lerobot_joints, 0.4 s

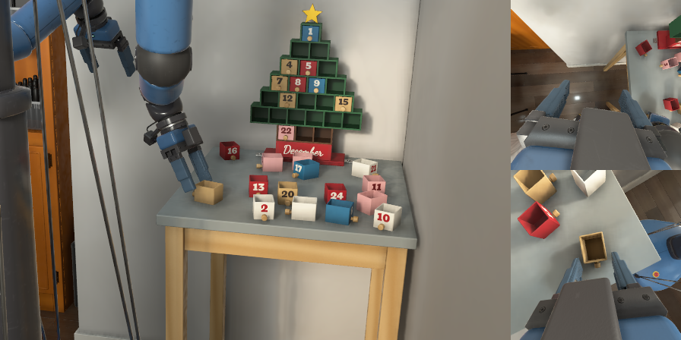R joints -28 12 65 -22 -95 129, 426 -125 798, -8 -46 -88, -99 17 0, 56. L joints -9 5 114 -2 -88 4, 549 149 1013, 49 -5 -87, -9 -100 0, 94. Torso joints 785. Base. Camera -852 -652 1259, 91 28 -30, 30 -95 4
{"right_j1.pos": -28.0, "right_j2.pos": 11.9, "right_j3.pos": 65.4, "right_j4.pos": -21.9, "right_j5.pos": -94.9, "right_j6.pos": 129.4, "right_grip.pos": 60, "left_j1.pos": -8.9, "left_j2.pos": 4.5, "left_j3.pos": 113.5, "left_j4.pos": -1.8, "left_j5.pos": -88.4, "left_j6.pos": 3.6, "left_grip.pos": 100, "t1.pos": 785.2, "forward.pos": 0.0, "left.pos": 0.0, "turn_left.pos": 0.0}

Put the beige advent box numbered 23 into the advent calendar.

{"right_j1.pos": -27.6, "right_j2.pos": 12.7, "right_j3.pos": 61.7, "right_j4.pos": -21.7, "right_j5.pos": -92.1, "right_j6.pos": 130.6, "right_grip.pos": 60, "left_j1.pos": -8.9, "left_j2.pos": 4.5, "left_j3.pos": 113.5, "left_j4.pos": -1.8, "left_j5.pos": -88.4, "left_j6.pos": 3.7, "left_grip.pos": 100, "t1.pos": 785.3, "forward.pos": 0.0, "left.pos": -0.1, "turn_left.pos": 0.0}
